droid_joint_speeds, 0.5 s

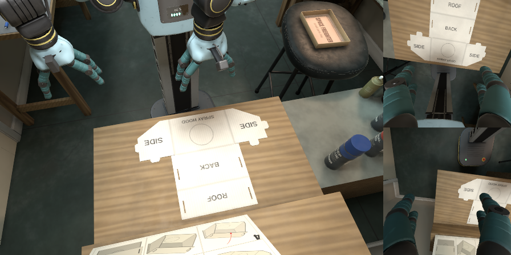R joints 34 121 -14 124 -56 94 112, 307 -383 318, 0 0 -100, 0 100 0, 112, tips 19 -66 131, 19 66 131, -19 66 131, -19 -66 131. L joints 116 5 -88 81 -65 97 -12, 407 -59 326, 0 0 -100, 0 -100 0, 112, tips 19 66 131, 19 -66 131, -19 -66 131, -19 66 131. Torso joints 708. Base. Camera 785 -223 801, -45 15 -88, 33 94 -1

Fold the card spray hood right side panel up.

[0.09, -0.74, -0.52, -0.07, -0.72, -0.13, 0.45, 0.00, 0.000, 0.000, 0.000, 0.000, 0.000, 0.000, 0.000, 0.000, 0.000, 0.000, 0.000, 0.000, 0.00, 0.00, 0.00, 0.00, 0.00, 0.00, 0.00, 0.00, 0.000, 0.000, 0.000, 0.000, 0.000, 0.000, 0.000, 0.000, 0.000, 0.000, 0.000, 0.000, -0.001, 0.000, 0.000, 0.000]
